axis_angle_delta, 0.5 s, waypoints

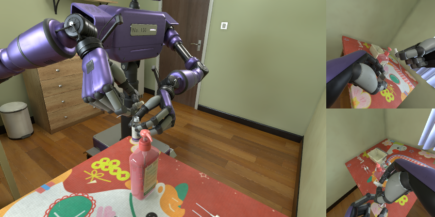R 631 -590 259, 42 51 -75, 53 -81 -26, 5, tips 30 59 195, 31 102 198, 11 79 109, -18 74 98, -39 73 89. L 590 -537 145, -25 -89 -39, -96 27 0, 33, tips 26 -52 217, 41 -110 219, 11 -112 219, -17 -74 101, -38 -72 92. Camera 1062 -1044 553, -51 75 -42, 81 59 6

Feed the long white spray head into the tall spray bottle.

right position: -1.3 2.2 1.9; rotation: 0.53 -0.68 0.51 22.3; gripper: 0.0; thumb: 0.1 0.5 -0.2; index: 0.1 -0.5 -0.1; middle: 0.0 0.0 0.0; ring: 0.0 0.1 0.0; little: 0.1 -0.1 0.0
left position: 0.0 0.0 0.0; rotation: 0.02 0.94 0.34 0.1; gripper: 1.7; thumb: 0.0 -0.5 -0.1; index: 0.0 0.1 0.0; middle: 0.0 0.3 -0.1; ring: 0.0 0.0 0.0; little: 0.1 0.0 0.0
